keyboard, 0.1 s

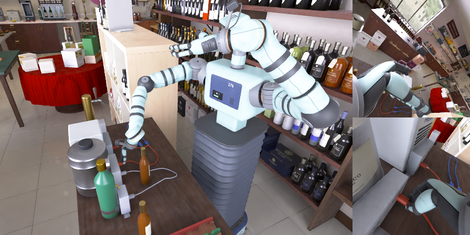R -263 767 848, -16 89 -43, -39 34 86, 4, tips 8 32 103, 15 51 104, 5 47 106. L 31 125 681, -49 4 87, 78 -42 46, 81, tips 13 10 103, 18 -89 104, 3 -89 105. Base. Camera 822, 1 50 86, 100 -2 0

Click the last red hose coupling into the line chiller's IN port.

R> x4 thumb -2 -6 5 index 1 4 3 middle -1 2 1
